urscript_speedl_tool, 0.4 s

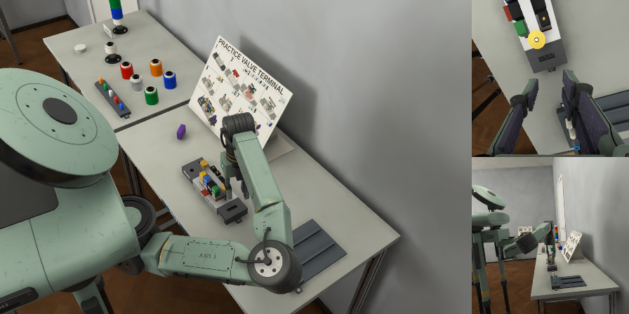R 13 983 831, 0 100 1, 96 0 28, 34. Base. Camera 1115, 1 71 70, 100 -1 0

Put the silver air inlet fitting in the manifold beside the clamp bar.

speedl(in_tool([-0.249, 0.072, 0.000, 0.00, -0.01, -1.20]), a=5)
rq_move(183)
set_base([0.000, 0.000, 0.000])
